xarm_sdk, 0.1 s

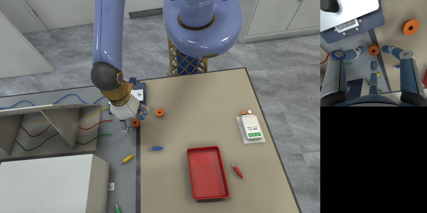R 487 -290 42, 0 0 -100, 74 67 0, 45, tips 0 -31 146, 27 15 146, -26 15 146. Base. Camera 773 -142 620, -49 -7 -87, 6 99 -12
arm.set_servo_cartesian([487.4, -290.0, 41.8, 179.7, 0.0, 132.3])
arm.set_gripper_position(267)
arm.move_thumb(0.0, -30.8, 145.8)
arm.move_index(26.7, 14.7, 146.3)
arm.move_middle(-25.6, 15.1, 146.1)
base.move(0.0, 0.0, 0.0)

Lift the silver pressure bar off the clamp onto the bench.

arm.set_servo_cartesian([472.9, -294.6, 78.0, 180.0, -0.2, 107.1])
arm.set_gripper_position(282)
arm.move_thumb(0.0, -31.5, 146.0)
arm.move_index(26.9, 14.8, 146.1)
arm.move_middle(-27.6, 15.9, 146.5)
